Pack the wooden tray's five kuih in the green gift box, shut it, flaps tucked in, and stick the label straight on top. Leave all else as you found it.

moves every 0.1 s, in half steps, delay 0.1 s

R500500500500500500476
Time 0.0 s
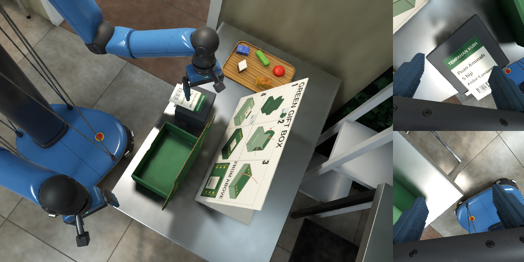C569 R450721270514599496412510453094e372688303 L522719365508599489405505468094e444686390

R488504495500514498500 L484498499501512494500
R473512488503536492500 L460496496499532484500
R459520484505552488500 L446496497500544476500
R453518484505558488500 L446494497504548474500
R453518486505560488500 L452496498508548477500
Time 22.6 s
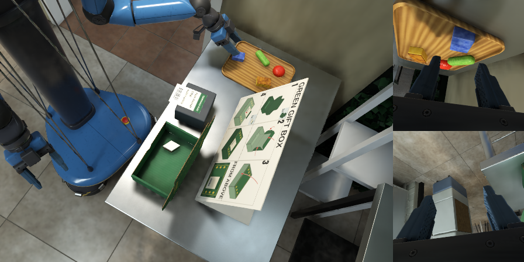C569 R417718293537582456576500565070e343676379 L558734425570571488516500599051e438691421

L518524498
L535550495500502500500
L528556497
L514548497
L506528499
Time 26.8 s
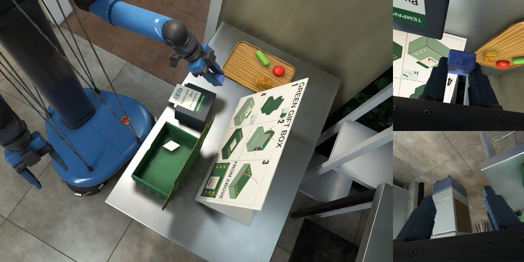C569 R417718293537582456576500565070e343676379 L534720375566572480529500596032e431689433

L441482392500508502500
L440488390500506502500
L444498389500504502500
L448508387500504502500
L452518385500506502500
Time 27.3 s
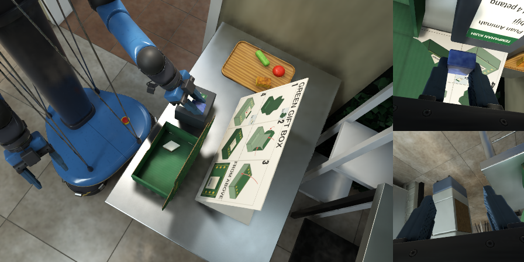C569 R417718293537582456576500565070e343676379 L518718346565573478533499595032e443691428

L456522384500510502500
L461522380498514502500
L465520380498516500500
L473520379498516498500
L480518384496514496500
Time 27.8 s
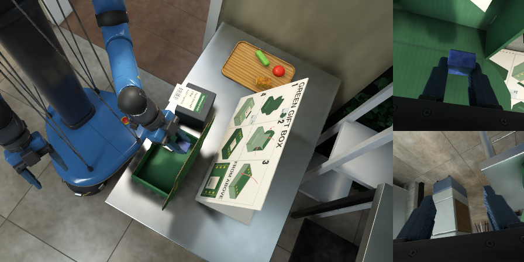C569 R417718293537582456576500565070e343676379 L507724314563572470543500590032e450690408

L488510429496510496500
L496504476
hold
hold
hold
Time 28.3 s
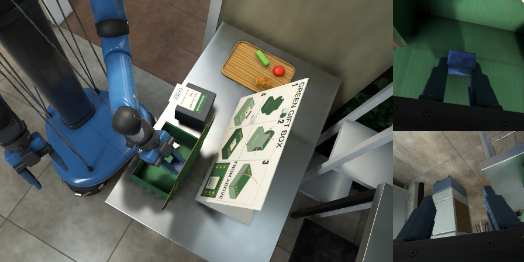C569 R417718293537582456576500565070e343676379 L506726305563570467547500588032e451689402

hold
L498532498
L498564498
L498574500502500502500
L498568500
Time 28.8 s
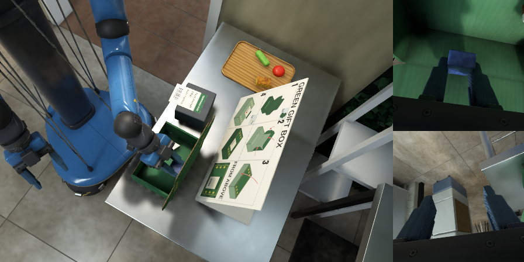C569 R417718293537582456576500565070e343676379 L505737304562571467547500588032e451689401

L500554500
L500538500500500500510
L498520500
hold
hold
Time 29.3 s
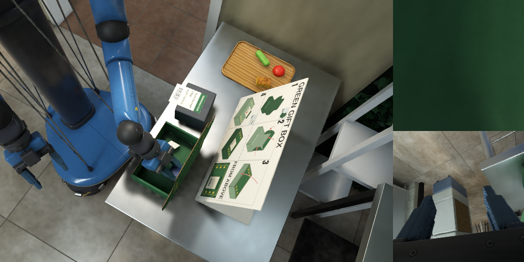C569 R417718293537582456576500565070e343676379 L505746304562571467547500588032e451689400

hold
hold
hold
hold
L500456500
L500412502
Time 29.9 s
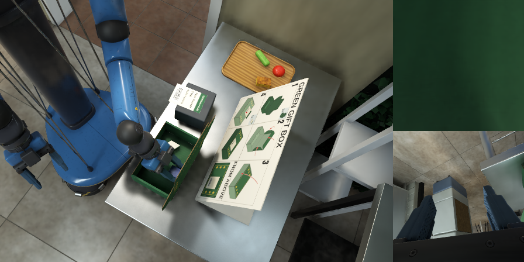C569 R417718293537582456576500565070e343676379 L505742304562571467547500588042e451689401

L501392514
L501396534
L502432572
L502472609502498502514
L509496625502496502500
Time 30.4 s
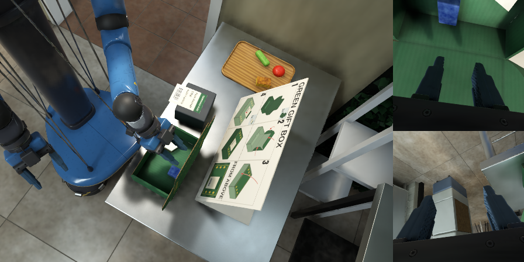C569 R417718293538582456576500565070e343676379 L506722319561572468547500588042e448691414

L519504626502496502500
L539506620502494502500
L560504610502490502500
L580498596502488500500
L595496585500486500500
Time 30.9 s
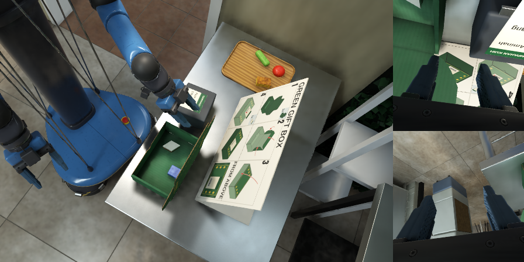C569 R417718293538582456576500565070e343676379 L519722350562574472541500591056e440691432

L601496581500486500500
L601496579502486500500
L597498585502488500500
L592502591502488500500
L588508594502490502500
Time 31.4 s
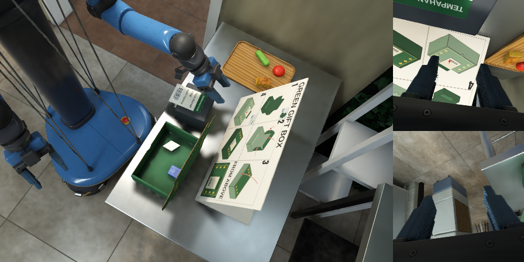C569 R417718293538582456576500565070e343676379 L546722373564574480530500595056e441691425

L586512594502490504500
L588520590503488508500
L593530581505486514500
L599542561506482525500
L597546541505480529500
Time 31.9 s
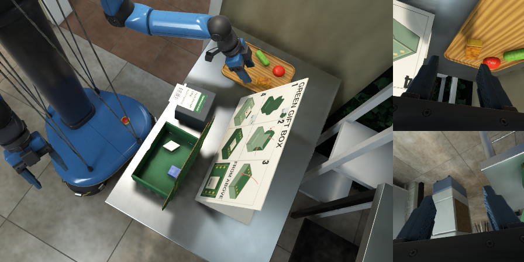C569 R416718293538582456576500565070e343676379 L571729395556582489518500598056e461690419

L560528521504488518500
L520508506
hold
L496496500500498500500
hold
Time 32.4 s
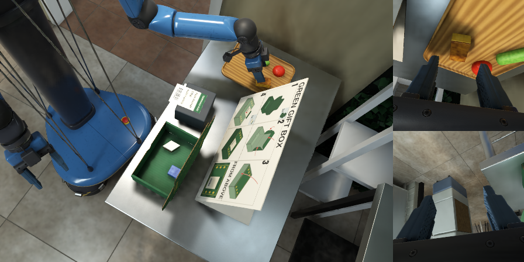C569 R416718293538582456576500565070e343676379 L579733398549587494513500599056e472688417

hold
hold
hold
L500500500
L500500500
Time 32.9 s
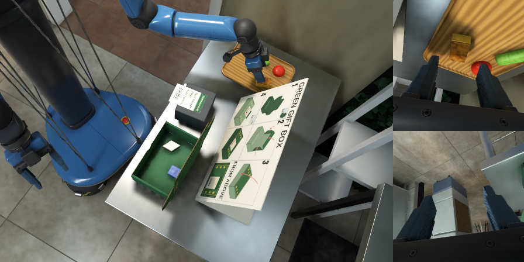C569 R417718293537582456576500565070e343676379 L579733397549587494512500599056e472688417

hold
hold
hold
L522530496500498500500
L543558494500494500500
L537562495
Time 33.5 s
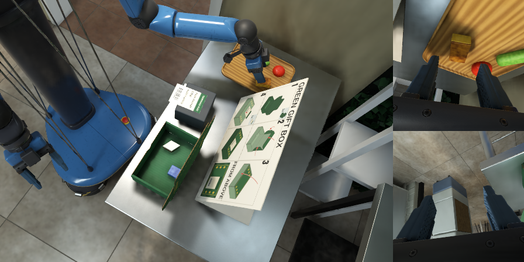C569 R416718293538582456576500565070e343676379 L582738397549587495511500599056e477686416

L518552496500498500500
L506530499
hold
hold
L498498500500500500497
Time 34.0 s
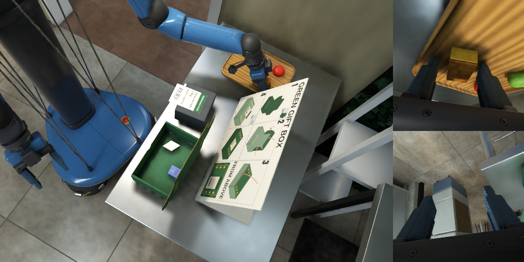C569 R417718293537582456576500565070e343676379 L586747396549587495509500600056e480685415

L500500500
hold
hold
hold
L500500500500500500497
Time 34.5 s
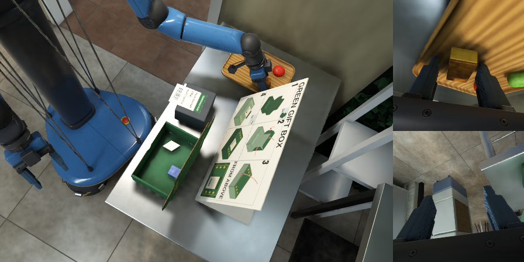C569 R417718293537582456576500565070e343676379 L586747396549587495509500600053e480685415

hold
L500498500500500500497
hold
L498500500500500500497
hold
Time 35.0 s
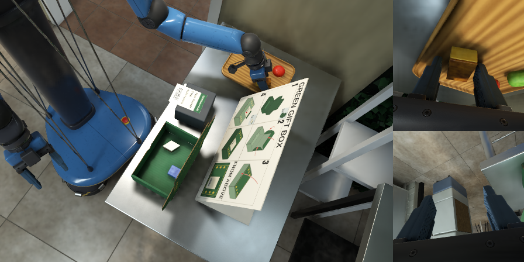C569 R417718293537582456576500565070e343676379 L586747396549587495509500600044e480685415

L500500500500500500497
hold
L500500500500500500497
hold
L500498500500500500497
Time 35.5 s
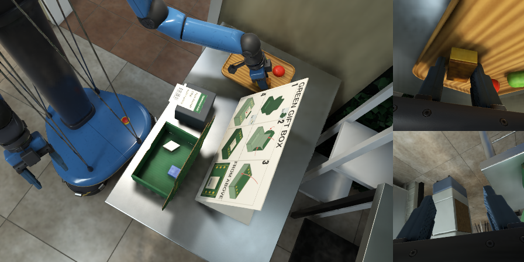C569 R417718293537582456576500565070e343676379 L586747396549587495509500600038e480685415

hold
L500500500500500500497
hold
L500500500500500500497
hold
L500500500500500500497
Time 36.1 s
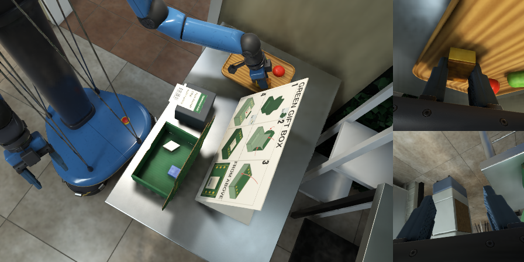C569 R417718293538582456576500565070e343676379 L586747396549587496509500600030e480685415

hold
hold
hold
L500498500500500500497
L498498502
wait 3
L500462498
L492426497500502498500
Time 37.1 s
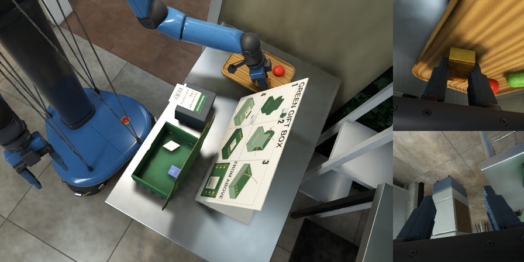C569 R417718293537582456576500565070e343676379 L586746396549587496509500600030e479685415

L463418489499506494500
L430428480499510490500
L408444470499514488500
L397460461497516488500
L398470449497516492500
